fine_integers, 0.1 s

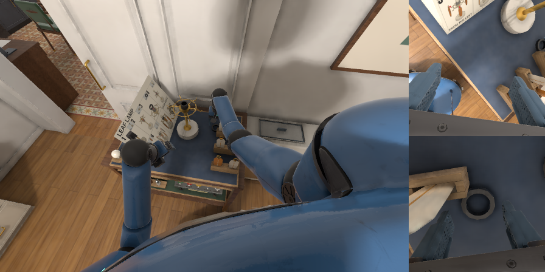R 624 -340 951, -1 0 -100, 52 85 -1, 67. L 435 11 1156, 37 -21 -91, 15 -95 28, 94. Base. Camera 93 -28 1757, 50 -22 -84, -40 -92 0
62419,-33979,95083,-8508,-30200,68,6737,43465,1055,115568,28243,2913,5096,9400,0,0,0

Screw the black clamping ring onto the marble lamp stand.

62657,-33979,92563,-8280,-30277,67,6737,43530,1034,115546,28246,2913,5089,9400,5,11,2
